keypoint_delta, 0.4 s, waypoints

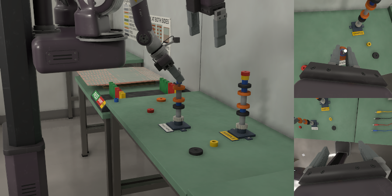R 155 105 964, 13 95 30, 51 19 -84, 94. L 132 334 1469, 62 78 2, 2 0 -100, 22. Base. Camera 543, 0 27 96, 100 1 0

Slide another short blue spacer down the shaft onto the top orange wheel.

R500500500 L500510499501500483499500521 B500500500
